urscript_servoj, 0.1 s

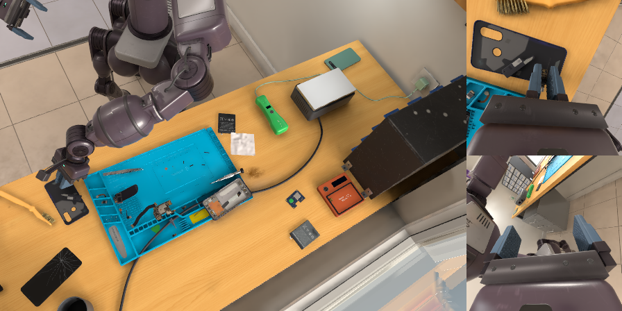R joints -4 51 18 144 -59 46 -29, 428 -224 138, 27 95 -15, 72 -30 -62, 94. L joints 111 47 -90 77 -107 41 33, 869 56 24, 44 -30 -85, -53 -85 2, 13. Torso joints 94. Camera 1156 505 1077, -45 1 -89, -25 96 13
servoj([-0.0638, 0.8972, 0.3061, 2.5090, -1.0282, 0.8081, -0.5130]) # right
rq_move(0) # right
servoj([1.9362, 0.8232, -1.5789, 1.3366, -1.8669, 0.7069, 0.5700]) # left
rq_move(219) # left
set_torso([0.094])

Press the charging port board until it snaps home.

servoj([-0.0632, 0.8977, 0.3048, 2.5084, -1.0290, 0.8076, -0.5125]) # right
servoj([1.9623, 0.8802, -1.5570, 1.3859, -1.8000, 0.7324, 0.4825]) # left
rq_move(225) # left
